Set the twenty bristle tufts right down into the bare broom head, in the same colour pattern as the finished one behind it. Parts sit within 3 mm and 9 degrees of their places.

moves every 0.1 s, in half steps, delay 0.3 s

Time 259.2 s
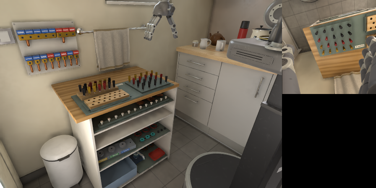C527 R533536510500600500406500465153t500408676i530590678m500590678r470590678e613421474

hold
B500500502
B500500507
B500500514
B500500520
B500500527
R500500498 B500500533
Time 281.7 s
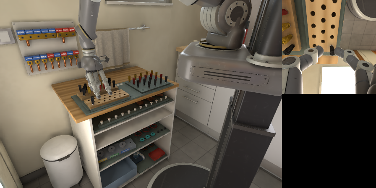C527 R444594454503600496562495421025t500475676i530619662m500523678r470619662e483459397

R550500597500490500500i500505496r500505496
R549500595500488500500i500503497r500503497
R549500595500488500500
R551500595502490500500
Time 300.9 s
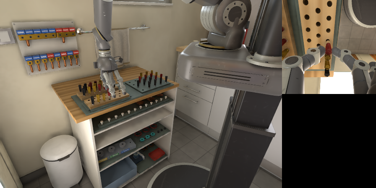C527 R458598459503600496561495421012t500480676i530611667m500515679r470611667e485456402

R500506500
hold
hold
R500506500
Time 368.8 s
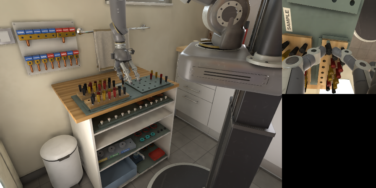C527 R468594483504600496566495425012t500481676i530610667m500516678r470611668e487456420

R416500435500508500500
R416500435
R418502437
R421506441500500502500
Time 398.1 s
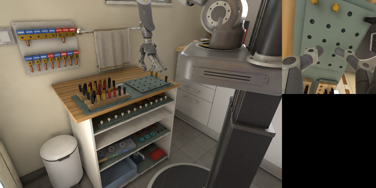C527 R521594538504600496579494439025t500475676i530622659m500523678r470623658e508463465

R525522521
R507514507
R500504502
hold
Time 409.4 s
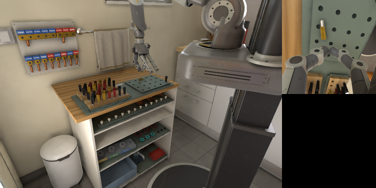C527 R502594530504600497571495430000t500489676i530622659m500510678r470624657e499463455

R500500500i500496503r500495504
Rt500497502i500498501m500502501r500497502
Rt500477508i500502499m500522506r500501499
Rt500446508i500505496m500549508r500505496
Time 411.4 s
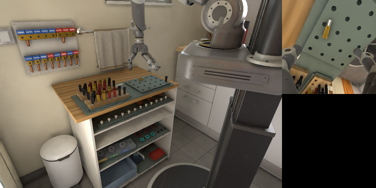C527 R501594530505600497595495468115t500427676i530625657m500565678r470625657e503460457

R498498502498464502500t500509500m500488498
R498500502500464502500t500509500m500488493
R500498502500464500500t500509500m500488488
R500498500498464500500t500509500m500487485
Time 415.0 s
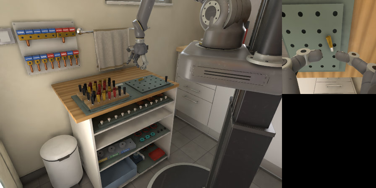C527 R500594534501600501437500577026t500474658i530624657m500523660r470623659e531452474

R500500502500476502500
hold
hold
hold
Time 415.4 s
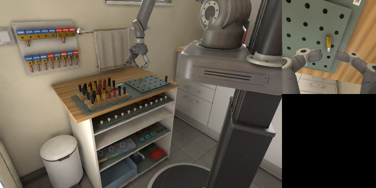C527 R500594534500600500422500562026t500474658i530624657m500523660r470623659e534452476

R500516500
R500534498
R498556498500498500500
R498570498
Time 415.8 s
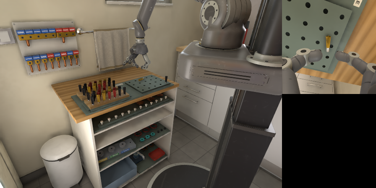C527 R500596534500600500422500562026t500474658i530624657m500523660r470623659e534453476

R498570498
R498558500
R500540498
R502526498
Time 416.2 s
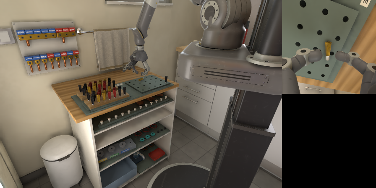C527 R500611534500600500421500561026t500474658i530624657m500523660r470623659e531463481

R500516500
R500514500
R500508500
hold
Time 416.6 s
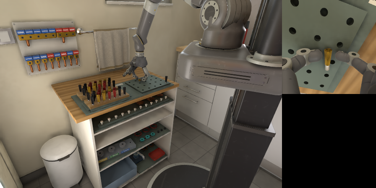C527 R500617534500600500421500561026t500474658i530624657m500523660r470623659e530468483

hold
hold
Rt500504500m500495500r500502498
Rt500505500
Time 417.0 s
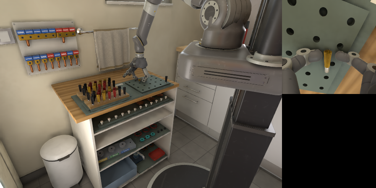C527 R500617534500600500421500561026t500474658i530624657m500523660r470623659e530469483

Rm500495500
Rt500504500m500495500
Rt500503500m500495500
Rt500503500m500495500
Rt500499499m500499499
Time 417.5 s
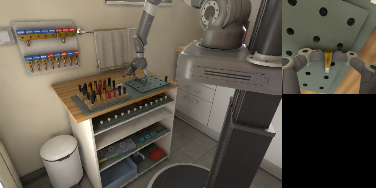C527 R500617534499600500421500561017t500478658i530624657m500518660r470622659e530469483

R500502500t500501498i500499501m500497497r500501499
Rt500502498i500494505m500495497r500497503
Rt500503498i500491507r500494505
R500500500t500503499i500492507r500493505
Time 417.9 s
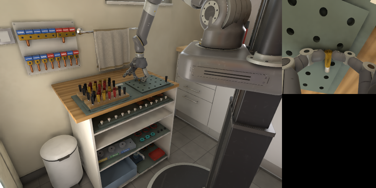C527 R500617534500600500421500561013t500479658i530624658m500515660r470622660e530469483

R500502500i500492506r500494505
Ri500492506r500494504
R500502500r500494504
hold
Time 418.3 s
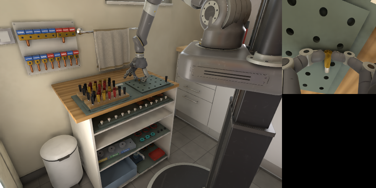C527 R500618534500600500421500561011t500480657i530616665m500514659r470615665e530469483

Rr500495503
hold
Rr500496502
Rr500496502
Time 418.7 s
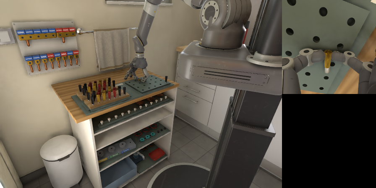C527 R500618534500600500421500561011t500480657i530608670m500514659r470607670e530469483

hold
Rr500496502
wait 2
R500496500m500497499
R500488500i500501499r500502499
R500482500t500502499i500502498r500503498
R502480498m500497499r500505497
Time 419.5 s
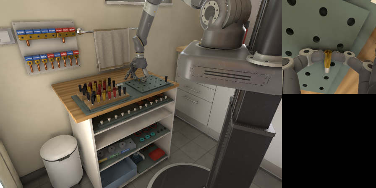C527 R500617534500600500421500561011t500480658i530608670m500514659r470600674e530469483

R500476500i500499500r500505497
R500468500i500498501r500504498
R500458500r500503498
R500448500i500501500r500503499
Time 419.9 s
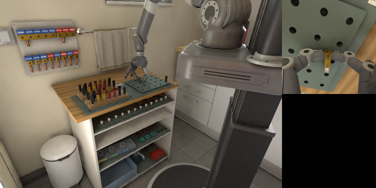C527 R500613534499600500421499561012t500480658i530609669m500514660r470605671e530465482

R500444500i500501499r500502499
R500448500i500501499r500501499
R500470500m500498499r500501499
R500490500
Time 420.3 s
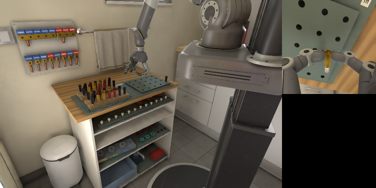C527 R500602534499600501421499561012t500480658i530609669m500514660r470609669e532457478

hold
hold
hold
Re515504510
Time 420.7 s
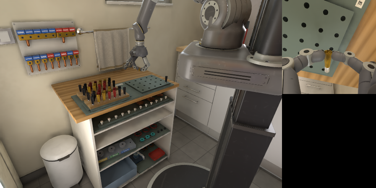C527 R500598534499600500421499561012t500480658i530609668m500515660r470610668e533455477

R500502500e532506518
Re539506522
Re541508521
Re541510521
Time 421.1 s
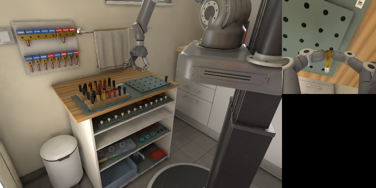C527 R500598534500600500421500561012t500480658i530609668m500515660r470610668e536455479

Re541512521
Re543514521
Re543518521
Re545518519
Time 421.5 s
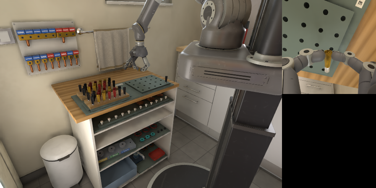C527 R500598534500600500421500561012t500480658i530609668m500515660r470610668e545457483

Re545522519
Re543524519
Re545528521
Re545530519
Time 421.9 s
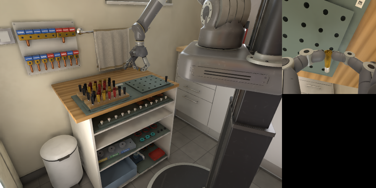C527 R500598534500600500421500561012t500480658i530609668m500515660r470610668e555461488

Re545536519
Re544538517
R500498500498504504500e548532512
R502500498498512516500e561522507
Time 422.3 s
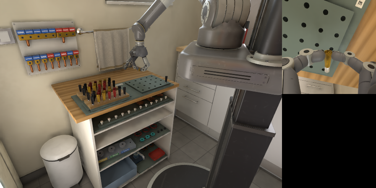C527 R500598534500600500421500561012t500480658i530609668m500515660r470610668e565468492

R503500494499518526500
R503500494500520530500
R503500494498522530500
R503500494498522530500e582524492
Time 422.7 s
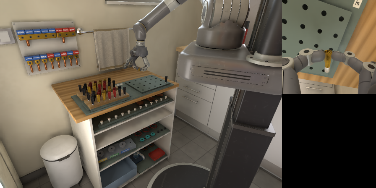C527 R500598534492600500425494566012t500480658i530609668m500515660r470610668e578473493

R503500494498520532500
R503502494498520532500
R503502494498520530500
R503502492498520530500
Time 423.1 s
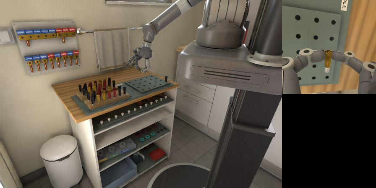C527 R500598532469595502440479577012t500480658i530609668m500515660r470610668e595477491

R503500490498522530500
R502502486498522530500
R500502484498520530500
R500504484498520530500
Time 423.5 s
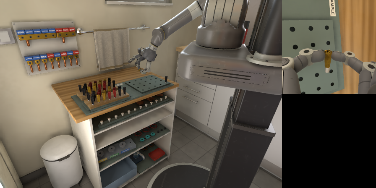C527 R500598531449585508460468586012t500480658i530609668m500515660r470610668e609483488

R500504484500520530500
R500504484500520530500
R498504482498520530500
R498502484498520530500
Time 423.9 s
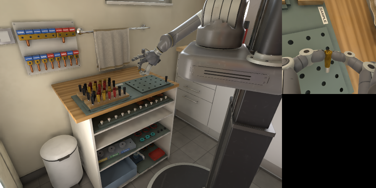C527 R500598527431570518485462591012t500480658i530609668m500515660r470610668e617487484

R500502484500522530500
R500504482500522530500e518542496
R500504482500520530500e516548496
R498502480500520530500e510550499
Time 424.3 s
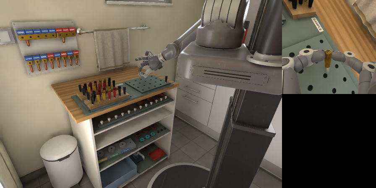C527 R499598524420553529509463592012t500480658i530609668m500515660r470610668e620490484

R497502478498522530500e502552502
R495504478498520530500e500556504
R495504478500520530500e500564500
R495502478500522530500e496566500
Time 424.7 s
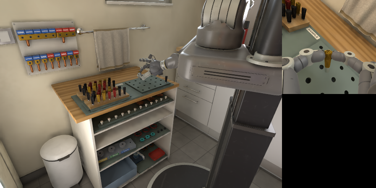C527 R499598520416536540529468590012t500480658i530609668m500515660r470610668e622501483

R495502478500522530500e490568501
R495504478500520530500e488574497
R495506472499518526500e480566500
R493512455500510514500e473544507
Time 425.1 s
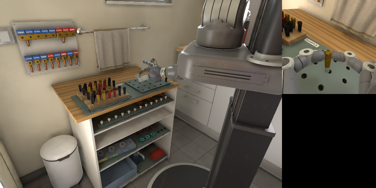C527 R498599515418515555552479583012t500480658i530609668m500515660r470610668e620515484

R492518449e479528507
R494522466
R498522486
hold
